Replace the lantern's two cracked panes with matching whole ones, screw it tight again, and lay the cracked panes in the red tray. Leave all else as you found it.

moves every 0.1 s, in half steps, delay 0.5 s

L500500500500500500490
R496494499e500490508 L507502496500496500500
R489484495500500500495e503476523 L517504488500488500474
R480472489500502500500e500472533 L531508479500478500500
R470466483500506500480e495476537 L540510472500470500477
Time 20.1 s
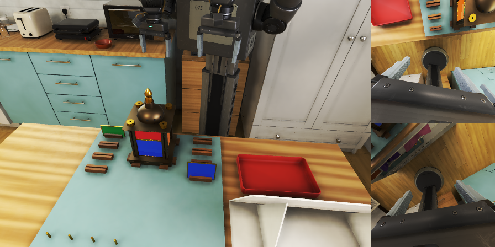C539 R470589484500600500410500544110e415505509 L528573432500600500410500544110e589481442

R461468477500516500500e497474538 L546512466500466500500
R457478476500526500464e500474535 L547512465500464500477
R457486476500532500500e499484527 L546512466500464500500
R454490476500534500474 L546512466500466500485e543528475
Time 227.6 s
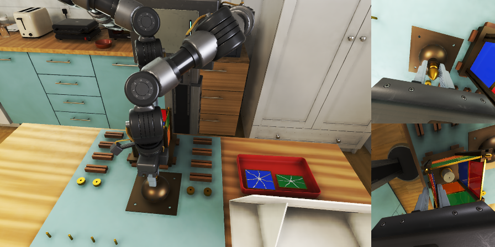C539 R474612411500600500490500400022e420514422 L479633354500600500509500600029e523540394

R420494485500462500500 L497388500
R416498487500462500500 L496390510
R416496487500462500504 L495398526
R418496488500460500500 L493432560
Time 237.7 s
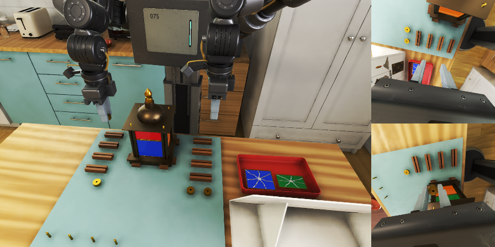C539 R441605393500600500495500600024e398507430 L523597386500600500510500600036e579508404

R518488525500462500500
R518486525500460500500
R518486525500460500500
R518488525500462500500
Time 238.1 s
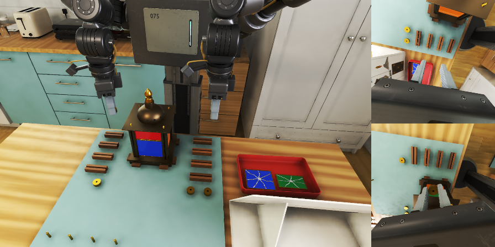C539 R444602398500600500467500594024e399504432 L523597386500600500510500600036e579508404

R518488525501462501500
R518488525500462500500e515480514
R518488525500460500500
R518486525501462499500
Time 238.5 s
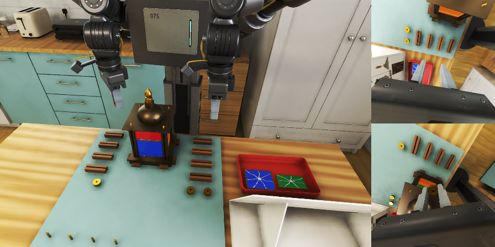C539 R448599403500600500442500581024e401500434 L523597386500600500510500600036e579508404

R518486525501462499500
R518488525500462500500
R516490521500462500500
R517494516500462500500
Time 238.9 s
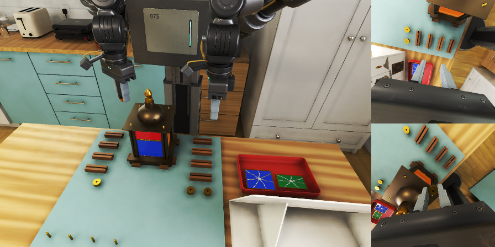C539 R452597408500600500421500562024e403496436 L523597386500600500510500600036e579508404

R520500511500466500500
R521506506500472500500
R521512498500482500500
R517514491
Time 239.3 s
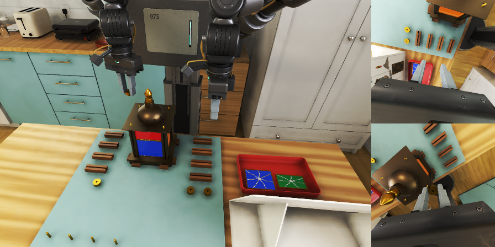C539 R455594413500600500407500537024e405494438 L523597386500600500510500600036e579508404

R511512491
R507508493
hold
hold
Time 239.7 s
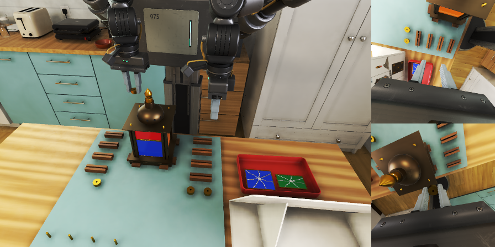C539 R460596414500600500401500517024e409494437 L523597386500600500510500600036e579508404

hold
hold
hold
R500510500
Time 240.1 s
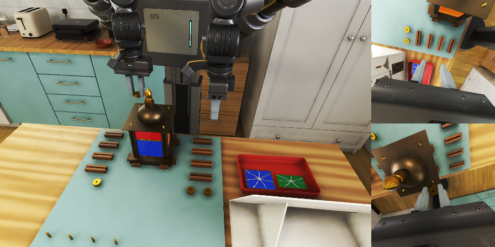C539 R461597413500600500402500517024e411495435 L523597386500600500510500600036e579508404

R500522500
R500532500
R500532500e511514486
R501526501
R501520501
R500514500
